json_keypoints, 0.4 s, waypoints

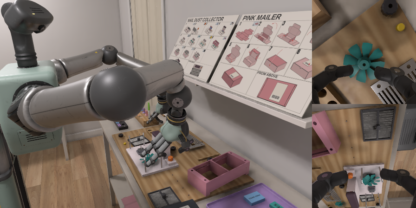R 465 -268 175, 1 25 -97, -100 1 0, 46, tips 0 -32 129, 23 100 132, 0 31 131, -23 100 131. L 676 249 50, 16 19 -97, 76 -65 0, 30, tips 0 24 129, 23 -102 129, 0 -23 131, -23 -103 129. Base. Camera 145 -936 614, 35 88 -32, 92 -39 -4
{"right": {"points": [464.0, -298.4, 290.9, 497.7, -268.7, 174.8, 432.1, -267.8, 174.6], "thumb": [0.0, -32.4, 129.2], "index": [23.0, 99.8, 131.6], "middle": [0.0, 30.9, 130.8], "ring": [-23.0, 100.2, 131.3]}, "left": {"points": [656.5, 225.7, 165.9, 694.4, 232.5, 49.6, 656.7, 264.6, 49.7], "thumb": [0.0, 24.2, 128.7], "index": [23.0, -102.5, 128.9], "middle": [0.0, -23.0, 130.8], "ring": [-23.0, -102.8, 129.0]}, "base": [0.0, 0.0, 0.000]}

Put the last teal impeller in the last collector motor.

{"right": {"points": [464.0, -298.3, 290.8, 497.8, -268.6, 174.8, 432.1, -267.7, 174.6], "thumb": [0.0, -32.7, 129.2], "index": [23.0, 103.4, 128.1], "middle": [0.0, 30.8, 130.7], "ring": [-23.0, 103.3, 128.3]}, "left": {"points": [655.7, 225.3, 139.1, 693.5, 232.0, 22.8, 655.9, 264.0, 22.9], "thumb": [0.0, 24.7, 128.8], "index": [23.0, -102.2, 129.3], "middle": [0.0, -23.1, 130.3], "ring": [-23.0, -102.9, 129.2]}}
